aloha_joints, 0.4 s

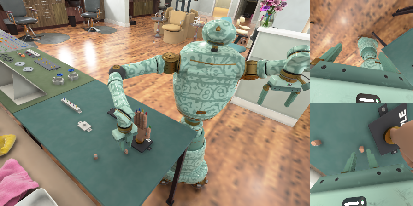R joints 84 69 -88 93 113 -96 13, 472 -430 57, 0 0 -100, -64 77 0, 32. L joints 139 49 -102 112 164 -122 104, 390 223 343, 0 1 -100, 0 -100 -1, 110. Torso joints 331. Base. Camera 1047 -302 749, -81 0 -58, -6 100 7
[2.422, 0.864, -1.788, 1.962, 2.862, -2.130, 1.821, 1.00, 1.459, 1.197, -1.530, 1.620, 1.980, -1.670, 0.235, 0.29, 0.331, 0.000, 0.000, 0.000]

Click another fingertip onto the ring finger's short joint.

[2.422, 0.864, -1.788, 1.963, 2.863, -2.131, 1.821, 1.00, 1.387, 1.171, -1.537, 1.585, 1.912, -1.575, 0.194, 0.29, 0.331, 0.000, 0.000, 0.000]
